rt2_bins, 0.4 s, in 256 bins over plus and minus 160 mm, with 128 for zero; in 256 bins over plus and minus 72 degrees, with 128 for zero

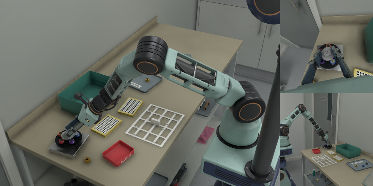R 686 178 85, 64 29 -71, 42 -91 1, 42. Base. Camera -130 913 1035, 43 -69 -59, -86 -51 -3

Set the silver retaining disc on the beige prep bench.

0 128 128 127 128 128 128 216 128 128 128
